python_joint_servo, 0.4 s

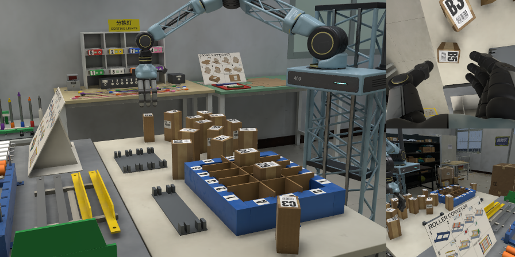R joints 74 60 41 77 -42 59 -87, 571 -621 201, 0 1 -100, 47 88 0, 81, tips 0 -53 176, 30 51 179, 0 51 178, -30 52 178. Torso joints 586. Camera 1575 1032 548, -59 -77 -25, -79 61 -2
arm.servo_j([1.289, 1.045, 0.723, 1.341, -0.729, 1.035, -1.522])
arm.gripper.move(0.081)
arm.move_thumb(0.000, -0.053, 0.176)
arm.move_index(0.030, 0.051, 0.179)
arm.move_middle(0.000, 0.051, 0.178)
arm.move_ring(-0.030, 0.052, 0.178)
torso.move(0.586)

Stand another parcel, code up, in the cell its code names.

arm.servo_j([1.281, 1.071, 0.705, 1.329, -0.738, 1.011, -1.521])
arm.move_thumb(0.000, -0.054, 0.176)
